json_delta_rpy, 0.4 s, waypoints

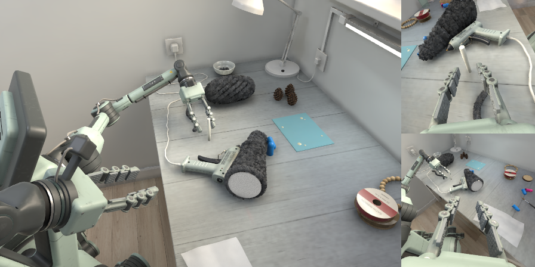R 393 137 318, 4 82 -57, 95 -20 -23, 43. L 223 631 51, 69 -43 -57, -53 -85 0, 43. Camera 687 -90 718, -43 64 -64, 84 53 -4

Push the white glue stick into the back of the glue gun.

{"right": {"position": {"x": 0.0, "y": 0.0, "z": 0.1}}, "left": {"position": {"x": 24.1, "y": -14.9, "z": -18.9}}}
